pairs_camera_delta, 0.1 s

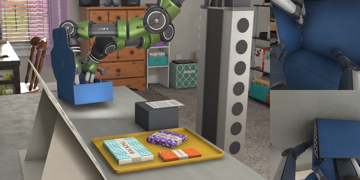R -235 4 1794, -32 94 -11, 56 10 -82, 3, tips 0 -10 141, 12 11 144, -12 8 143. L -261 -5 1686, -16 86 48, 44 50 -75, 124, tips 0 59 147, 12 -82 141, -12 -82 141. Base. Camera 454, 1 -97 -24

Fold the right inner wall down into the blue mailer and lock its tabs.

R: position x=+2 y=+10 z=+3 rotation rx=+0.5 ry=-0.1 rz=-0.5 grip=-3 thumb thumb_x=+0 thumb_y=+23 thumb_z=-13 index index_x=+0 index_y=-21 index_z=-10 middle middle_x=+0 middle_y=-16 middle_z=-8 | L: position x=+8 y=+16 z=+0 rotation rx=-3.8 ry=+0.7 rz=-2.6 grip=-14 thumb thumb_x=+0 thumb_y=+1 thumb_z=+1 index index_x=+0 index_y=+19 index_z=+7 middle middle_x=+0 middle_y=+19 middle_z=+7 | base forward=+0 left=+0 turn_left=+0.0
